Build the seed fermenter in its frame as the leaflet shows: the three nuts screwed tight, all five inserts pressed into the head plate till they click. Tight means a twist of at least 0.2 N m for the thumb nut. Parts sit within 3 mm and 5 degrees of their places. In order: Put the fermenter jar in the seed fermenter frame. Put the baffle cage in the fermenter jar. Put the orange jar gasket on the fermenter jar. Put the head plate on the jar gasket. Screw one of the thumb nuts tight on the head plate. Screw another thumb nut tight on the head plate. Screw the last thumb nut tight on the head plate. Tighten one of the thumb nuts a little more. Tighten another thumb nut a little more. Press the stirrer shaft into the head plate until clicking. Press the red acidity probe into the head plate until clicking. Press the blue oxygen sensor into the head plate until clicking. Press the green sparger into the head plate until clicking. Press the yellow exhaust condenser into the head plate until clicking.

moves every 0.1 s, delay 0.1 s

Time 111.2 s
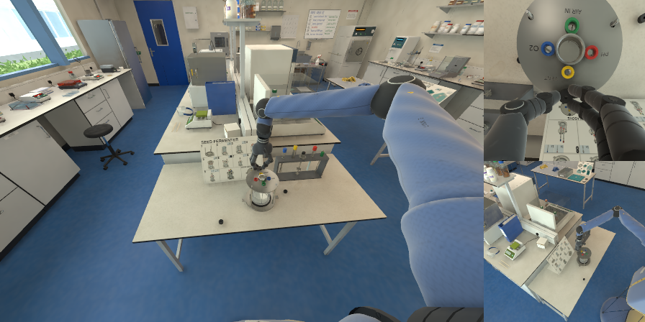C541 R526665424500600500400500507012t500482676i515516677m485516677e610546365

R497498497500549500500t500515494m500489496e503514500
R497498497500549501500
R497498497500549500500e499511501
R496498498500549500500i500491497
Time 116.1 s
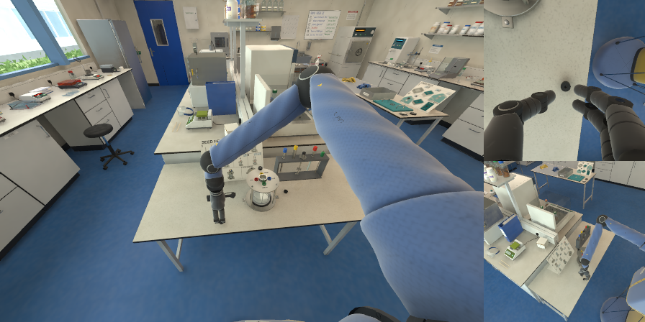C541 R471697364500600499510499401031t500472676i515526678m485526678e556547377

R500506499501500500500e504514501
hold
hold
R498507498
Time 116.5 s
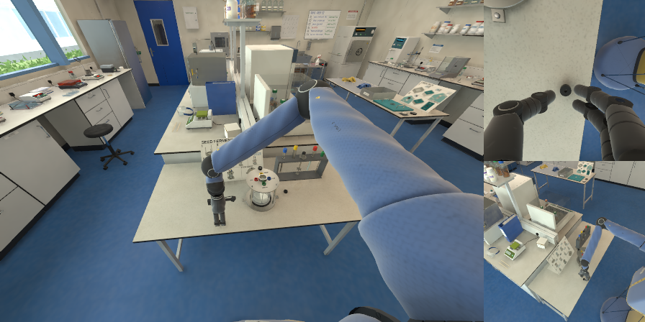C541 R471700364500600499510499401031t500472676i515526678m485526678e556550377

R499516498
R499519499
R499515499
R499507499
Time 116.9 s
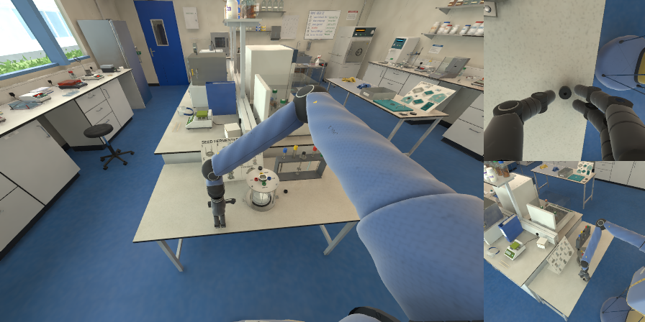C541 R470706364500600499510499401031t500472676i515526678m485526678e555554377

R499502498
hold
hold
hold
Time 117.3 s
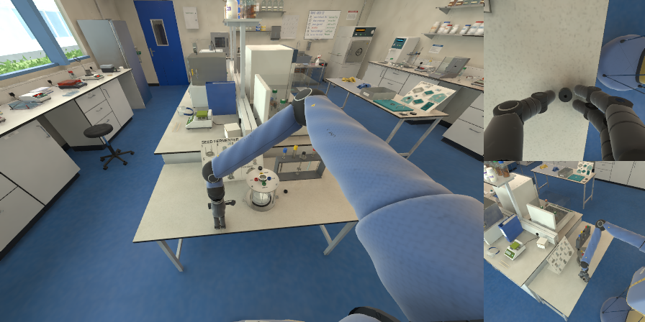C541 R470708364500600499510499401031t500472676i515526678m485526678e555556377

hold
R500499500
hold
R500499499
R500499499
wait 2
Rt500507500i500493500m500495500
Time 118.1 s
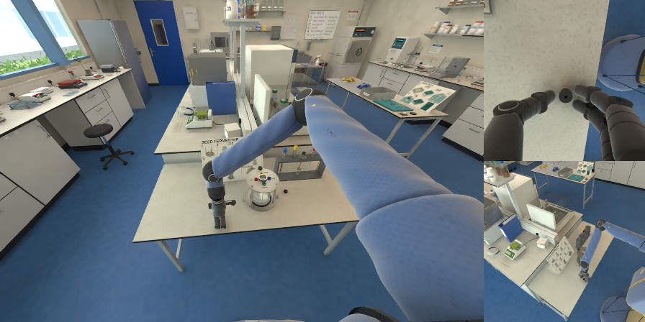C541 R471708364500600499510499401031t500472676i515526678m485526678e555556377

Rt500509500i500490500
Rt500504500i500496500m500495500
Rt500504500i500496500m500495500
Rm500495500
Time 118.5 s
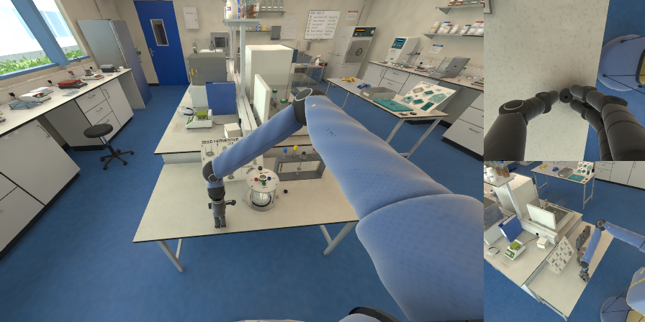C541 R471708364500600499510499401018t500479676i515519678m485520678e555556377

Rt500504499i500497499m500497499
Rt500513494i500490496m500491496
Rt500521490i500483493m500485493
R499500499t500519491i500485494m500486494
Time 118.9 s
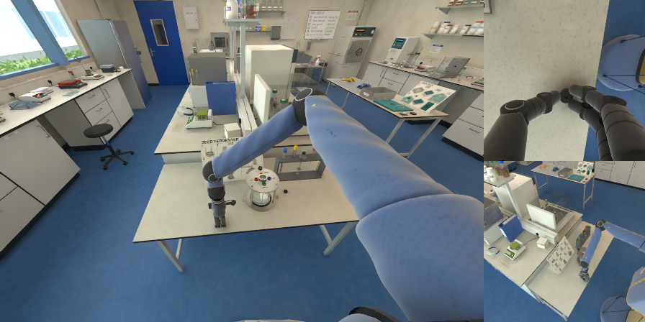C541 R471708364500600499510499401011t500483675i515517677m485517677e555556377

Rt500519492i500483494m500486495
R499500499t500520491i500483493
R500500499m500485494
Rt500519491m500485494
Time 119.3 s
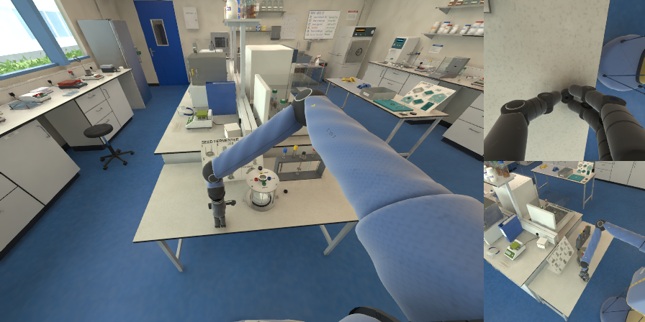C541 R471709364500600499510499401010t500484675i515517677m485517677e555556377

hold
Rt500518492i500484494m500486495
R499500499
hold
R500491499
